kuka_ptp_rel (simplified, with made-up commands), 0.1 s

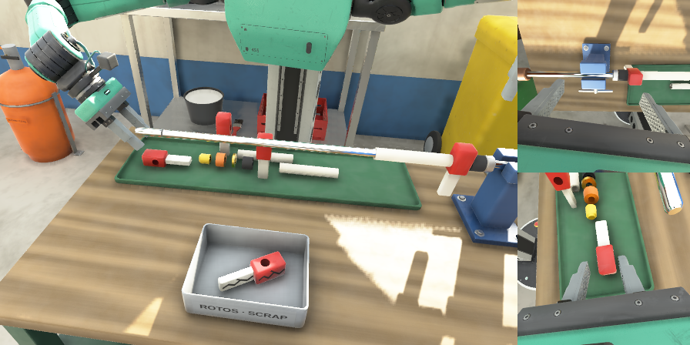R joints 70 60 -76 107 -66 68 -62, 526 -205 69, -12 63 -77, 98 19 0, 42. L joints 140 71 -125 102 107 -99 27, 507 473 264, 0 0 -100, 0 -100 0, 110. Torso joints 546. Camera 1035 193 454, -76 -21 -62, -29 96 3

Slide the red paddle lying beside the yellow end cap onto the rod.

R: PTP_REL {A1 -0.15, A2 -0.07, A3 -0.08, A4 -0.13, A5 -0.09, A6 -0.13, A7 -0.15}
